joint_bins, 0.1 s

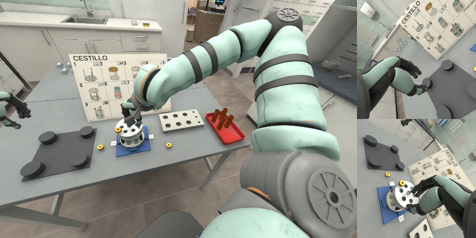R joints 123 73 -105 134 85 -67 101, 447 -132 170, 1 0 -100, 97 24 1, 28, tips 13 19 104, 20 60 105, 5 60 105. L joints 120 63 -104 98 104 -54 60, 588 135 202, 0 0 -100, -94 34 0, 28, tips 13 -19 105, 20 -59 106, 5 -60 106. Torso joints 220. Base. Camera 142 -53 495, 52 -47 -71, -60 -79 9

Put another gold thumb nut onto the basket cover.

121 151 128 133 136 148 76 88 128 128 128 128 128 128 128 128 128 128 128 128 128 128 128 128 88 128 128 128 128 128 128 128 128 128 128 128 128 128
